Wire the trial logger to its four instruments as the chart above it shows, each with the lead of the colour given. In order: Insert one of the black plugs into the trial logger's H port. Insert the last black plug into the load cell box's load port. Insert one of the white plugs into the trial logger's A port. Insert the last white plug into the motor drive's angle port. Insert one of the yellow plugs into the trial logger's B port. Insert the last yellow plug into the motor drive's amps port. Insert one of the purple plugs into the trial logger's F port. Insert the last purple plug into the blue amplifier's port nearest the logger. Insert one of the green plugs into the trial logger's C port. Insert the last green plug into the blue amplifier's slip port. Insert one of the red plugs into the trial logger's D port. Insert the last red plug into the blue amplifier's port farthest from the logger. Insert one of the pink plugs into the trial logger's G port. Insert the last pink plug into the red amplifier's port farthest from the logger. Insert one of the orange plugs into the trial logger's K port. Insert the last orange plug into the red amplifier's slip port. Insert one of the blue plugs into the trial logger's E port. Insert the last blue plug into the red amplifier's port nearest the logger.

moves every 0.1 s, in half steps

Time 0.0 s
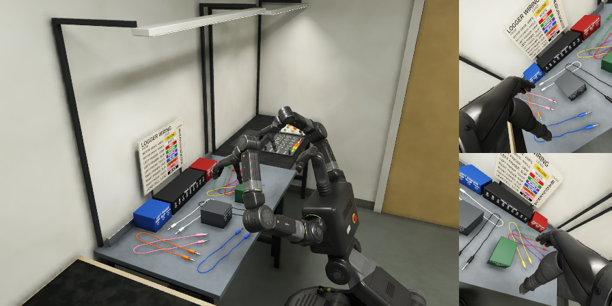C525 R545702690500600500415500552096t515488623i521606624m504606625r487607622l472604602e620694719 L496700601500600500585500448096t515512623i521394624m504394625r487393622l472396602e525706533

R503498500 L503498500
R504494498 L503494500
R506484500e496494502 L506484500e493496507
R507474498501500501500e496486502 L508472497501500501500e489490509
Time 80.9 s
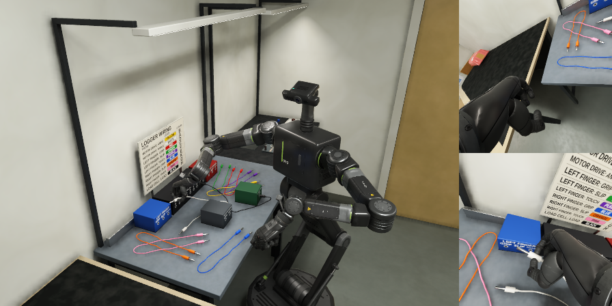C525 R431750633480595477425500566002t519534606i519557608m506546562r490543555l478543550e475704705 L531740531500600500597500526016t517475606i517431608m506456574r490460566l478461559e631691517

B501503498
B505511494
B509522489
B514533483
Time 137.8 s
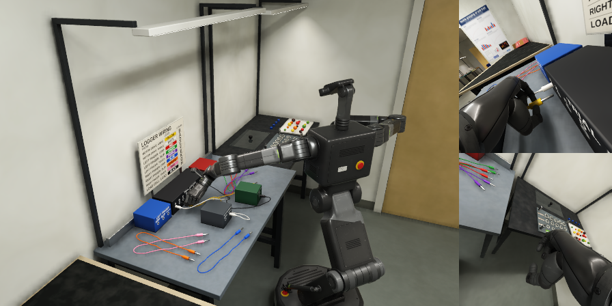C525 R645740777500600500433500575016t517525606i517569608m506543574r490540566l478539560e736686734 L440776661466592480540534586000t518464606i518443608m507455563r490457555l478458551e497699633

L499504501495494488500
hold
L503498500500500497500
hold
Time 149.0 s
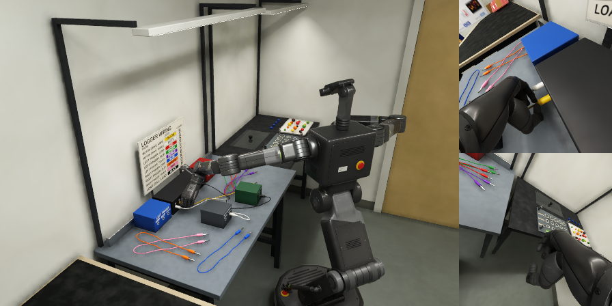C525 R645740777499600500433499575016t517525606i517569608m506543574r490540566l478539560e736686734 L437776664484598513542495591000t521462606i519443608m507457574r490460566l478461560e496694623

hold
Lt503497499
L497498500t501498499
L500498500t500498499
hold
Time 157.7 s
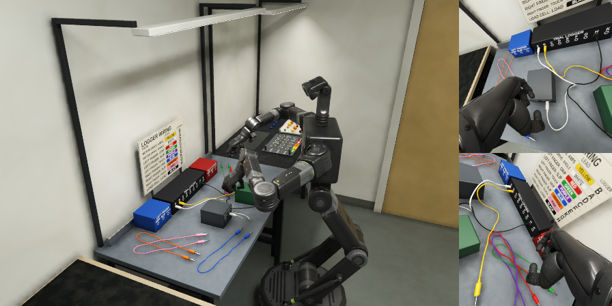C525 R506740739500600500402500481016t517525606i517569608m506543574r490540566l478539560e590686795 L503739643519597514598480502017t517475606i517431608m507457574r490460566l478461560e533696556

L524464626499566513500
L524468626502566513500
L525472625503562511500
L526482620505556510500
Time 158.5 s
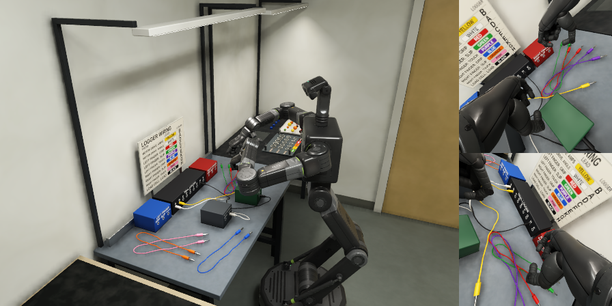C525 R506740739500600500402500481016t517525606i517569608m506543574r490540566l478539560e590686795 L513740691515599508577494437017t517475606i517431608m507457574r490460566l478461560e517699591

L531586588515512495500
L531590588515510495500e515566562
L530594586514508496500e520562564
L530592586512508495500e525562565
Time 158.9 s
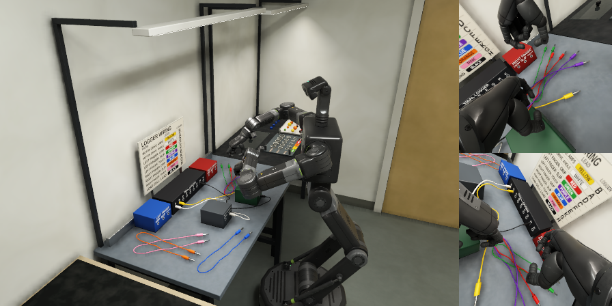C525 R506740739500600500402500481016t517525606i517569608m506543574r490540566l478539560e590686795 L520759710519597515571497430017t517475606i517431608m507457574r490460566l478461560e520712605

L528582576512508495500e527556559
L525572565511506497500e527548551
L518552546508504497500
L511534529506502497500
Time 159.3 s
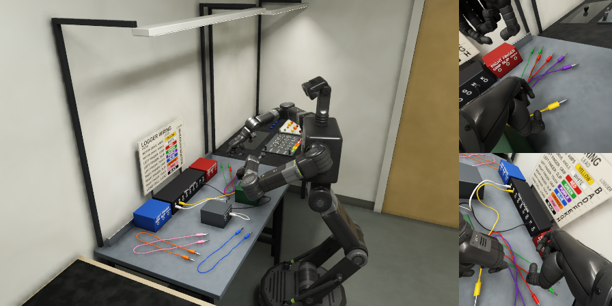C525 R506740739500600500402500481016t517525606i517569608m506543574r490540566l478539560e590686795 L524772723523595520567499426017t517475606i517431608m507457574r490460566l478461560e525721616

L505518512
hold
hold
L501498496
hold
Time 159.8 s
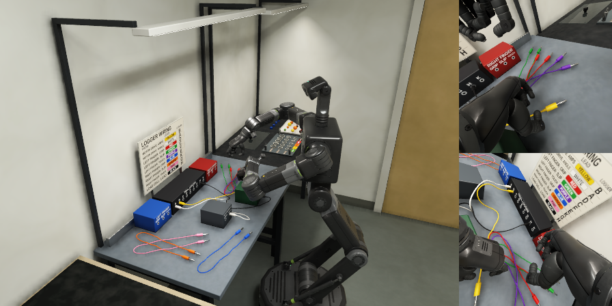C525 R506740739500600500402500481016t517525606i517569608m506543574r490540566l478539560e590686795 L524773724523595520567499426017t517475606i517431608m507457574r490460566l478461560e526722617

L504500498
L509506502
L516514509
L522524514
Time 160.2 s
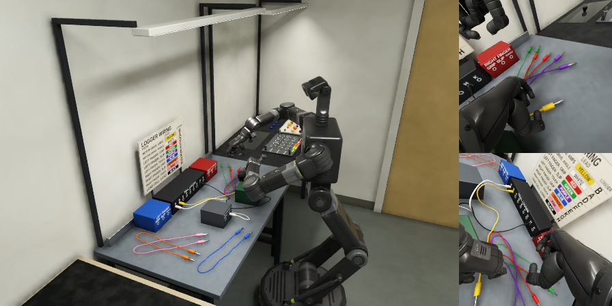C525 R506740739500600500402500481016t517525606i517569608m506543574r490540566l478539560e590686795 L526775725523595520568499426017t517475606i517431608m507457574r490460566l478461560e527723618

L523530516501500501500
L523532513
L517530508
L509528502
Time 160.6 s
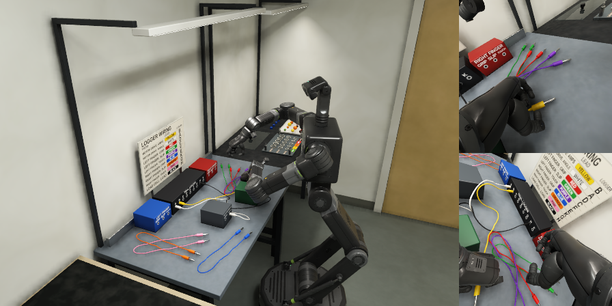C525 R506740739500600500402500481016t517525606i517569608m506543574r490540566l478539560e590686795 L530782729523595521567500426017t517475606i517431608m507457574r490460566l478461560e530728621

L503522500t500499500
L501514499t501495499i501505498m500500499r500500499l500500499
L501508499t500498500i500502500m499500500r500500501l501500500
Lt501496499i501504499r500500499l501500499
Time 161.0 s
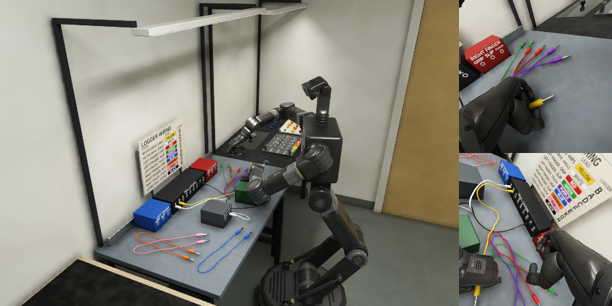C525 R506740739500600500402500481016t517525606i517569608m506543574r490540566l478539560e590686795 L530786729523595521568500426012t517472606i517434607m506457574r490460566l479461559e532730622

Lt501490497i502509497m500500497r500500498l500499498
Lt501487496i502512495r500500497l501500497
Lt502483493i503516492m500500497r500500497l501500497
Lt502482491i503516491m500500497r500500497l501500498
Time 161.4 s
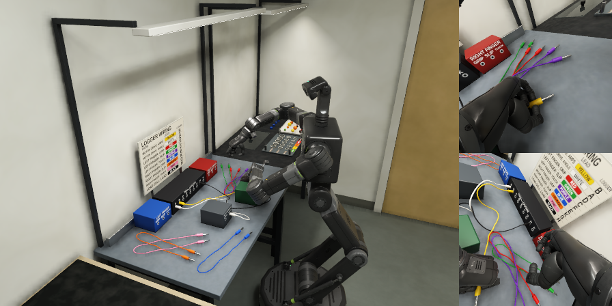C525 R506740739500600500402500481016t517525606i517569608m506543574r490540566l478539560e590686795 L530786729523595521568500426001t518464604i520440605m506457571r490460563l479461556e532730622

Lm500500497r500500497l500500498
Lt502481489i502519489m500500497r500500497l500500498
Li504520488m500500497l500500498
Lt503482488i505521487m500500497r500499497l500499498
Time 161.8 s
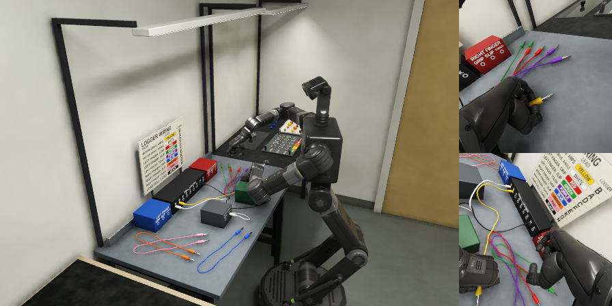C525 R506740739500600500402500481016t517525606i517569608m506543574r490540566l478539560e590686795 L530785729522595521568500426000t518462605i518440607m506457567r490460560l479461554e532730622

Lm500500497l500499498
hold
Lm500499498r500499498l500499498
L501494496
L501486496
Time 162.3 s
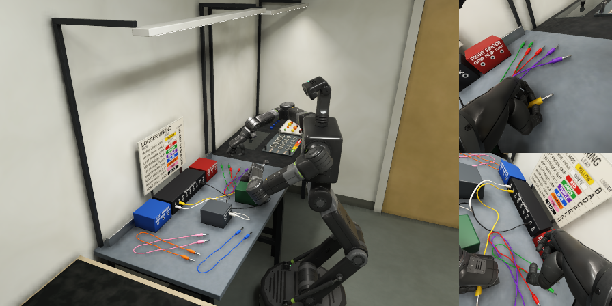C525 R506740739500600500402500481016t517525606i517569608m506543574r490540566l478539560e590686795 L530785729522595521568500426000t518463605i518440607m506456563r490459556l478459551e531729621

L495470490499500499500t502481487m500499499r499498499l500499500e487482496
L488456484496498499500e478470494
L479446470492494500500e473462489
L471440458486492501500
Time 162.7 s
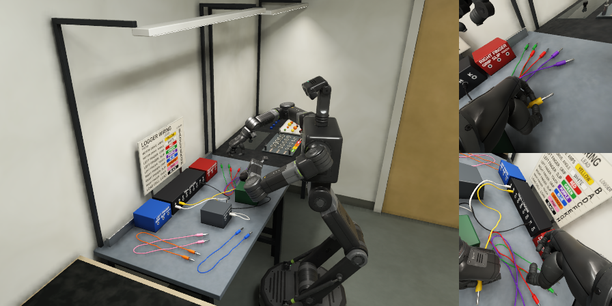C525 R506740739500600500402500481016t517525606i517569608m506543574r490540566l478539560e590686795 L528778725522596518569498428000t518463605i518440607m506455563r490457556l478458551e528725619

L463436448482492500500
L459438444480490498500
L456440441477490498500
L454438440477492498500
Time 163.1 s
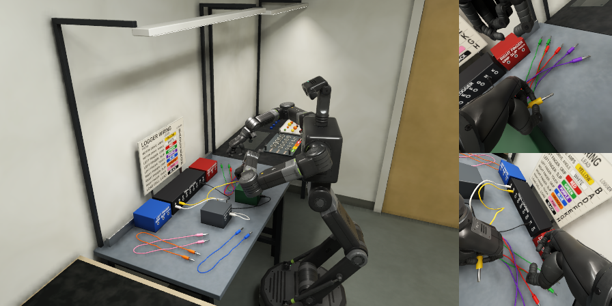C525 R506740739500600500402500481016t517525606i517569608m506543574r490540566l478539560e590686795 L519766714522597507574488434000t518463605i518440607m506455563r490457556l478458551e522715615

L456438439479492497500
L456440439479492497500
L459440438479492497500t502482488i505521485e479444481
L461442438480490495500e482446481
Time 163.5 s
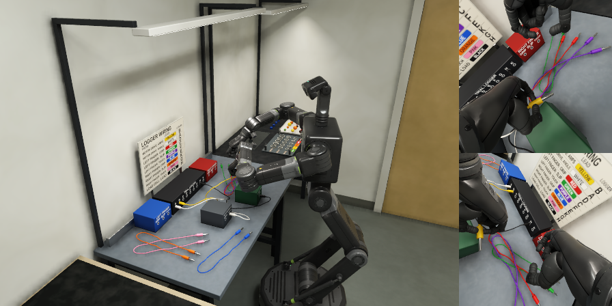C525 R506740739500600500402500481016t517525606i517569608m506543574r490540566l478539560e590686795 L510754701524597494577477441000t518463605i518440607m506455563r490457556l478458551e517704610

L470452435483486492500e489460474
L481464429484480491500e494474465
L497480422488474489500e498484455
L514496416492466488500
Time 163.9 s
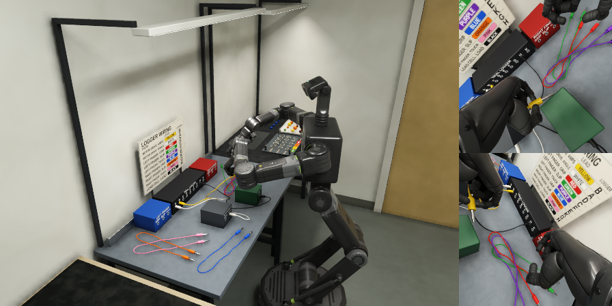C525 R506740739500600500402500481016t517525606i517569608m506543574r490540566l478539560e590686795 L506747689530595487582468452000t518463605i518441607m506455563r490457556l478458551e516698602

L524504411496460486500
L531510409498458485500
L532512408499458483500
L532514408501458484500
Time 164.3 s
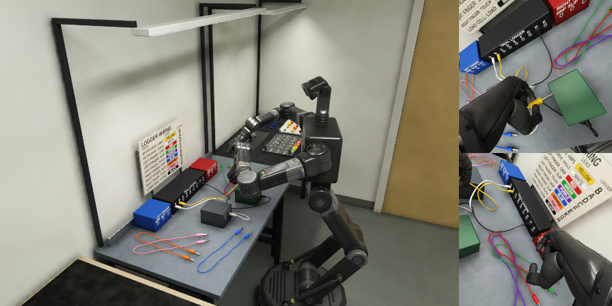C525 R506740739500600500402500481016t517525606i517569608m506543574r490540566l478539560e590686795 L512748669543590497588457480000t518463605i518441607m506455563r490457556l478458551e519701587

L531514409501460487500
L532516411502464489500
L532520411501470490500
L531522409502474491500e551500411
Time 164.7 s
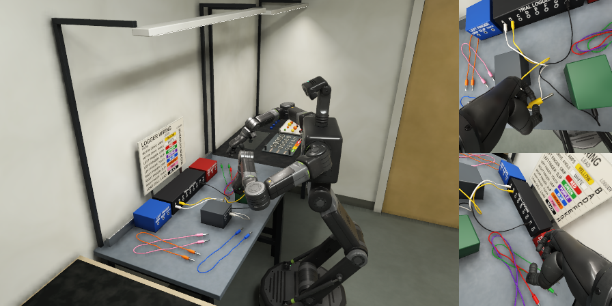C525 R506740739500600500402500481016t517525606i517569608m506543574r490540566l478539560e590686795 L518752652549586510587450502000t518463605i518441607m506455563r490457556l478458551e527704569

L528524409503474494500e558494409
L525522407504470496500e567488407
L518520408507464495500
L509520409511454497500
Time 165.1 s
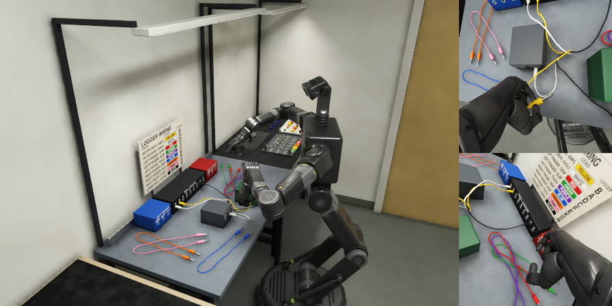C525 R506740739500600500402500481016t517525606i517569608m506543574r490540566l478539560e590686795 L523756636549585521584447516000t518463605i518441607m506455563r490457556l478458551e540702550

L497528419511446502500
L487536431510438507500
L481544453505436512500
L479548473499434516500
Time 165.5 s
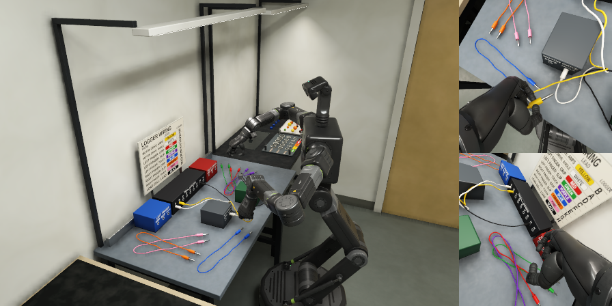C525 R507740739500600500402500481016t517525606i517569608m506543574r490540566l478539560e590686795 L521764621530583546571448547000t518463605i518441607m506455563r490457556l478458551e555700538

L481546488494434519500
L481540497490436520500
L482532502488444519500
L479526505488454516500
